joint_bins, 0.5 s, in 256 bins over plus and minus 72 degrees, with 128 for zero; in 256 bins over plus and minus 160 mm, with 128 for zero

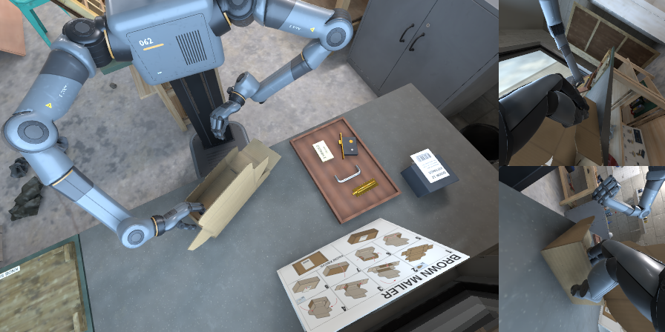R joints 82 52 -129 76 13 53 5, 560 -124 855, 32 44 -84, -66 74 14, 38, tips 17 20 124, 26 74 125, 6 74 125, -15 74 121. L joints 52 72 -126 132 -86 -53 110, 274 40 901, 57 -37 -74, -25 77 -58, 0, tips 17 -40 123, 24 -51 124, 6 -50 124, -13 -51 121. Torso joints 692. Base. Camera 770 68 1690, -38 5 -92, 30 95 -7

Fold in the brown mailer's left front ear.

144 132 131 143 100 117 197 131 128 124 128 129 132 128 128 132 128 128 132 128 128 128 128 128 128 128 128 0 128 128 128 128 128 128 128 128 128 128 128 128 127 128 128 128
